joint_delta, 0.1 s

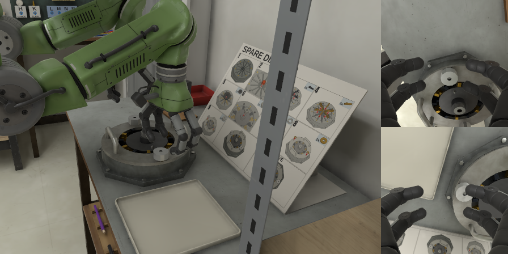R joints -11 -29 45 96 121 146 24, 373 -142 113, 0 0 -100, -31 95 0, 54, tips 18 -35 135, 18 36 135, -18 35 135, -18 -35 136. L joints -12 -27 43 96 121 147 -65, 375 134 113, 0 -1 -100, 95 -31 0, 54, tips 18 35 135, 18 -35 135, -18 -35 135, -18 35 136. Torso joints 816. Base. Camera 112 -719 472, 43 79 -44, 89 -45 6

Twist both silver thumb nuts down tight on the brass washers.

R587449597476447560363501t500500500i500500500m500501500r500500500 L588449599473449558363501t500500500i500500500m500500500r500500500 B500500500
